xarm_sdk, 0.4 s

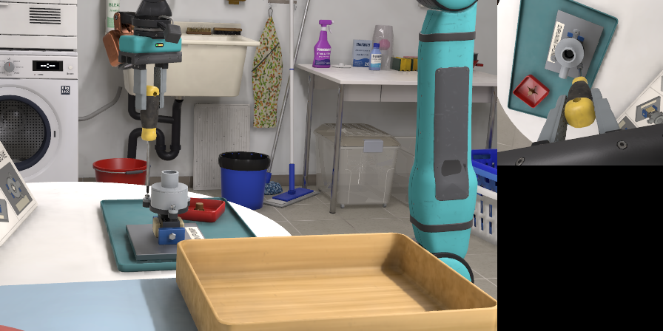R 633 -71 985, 0 0 -100, 86 51 0, 31. Camera 874 1430 1217, -27 -94 -22, -96 27 5
arm.set_servo_cartesian([632.6, -70.6, 985.5, -179.9, 0.3, 120.4])
arm.set_gripper_position(240)

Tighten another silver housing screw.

arm.set_servo_cartesian([632.7, -71.6, 985.1, -179.9, -0.4, 179.4])
arm.set_gripper_position(177)
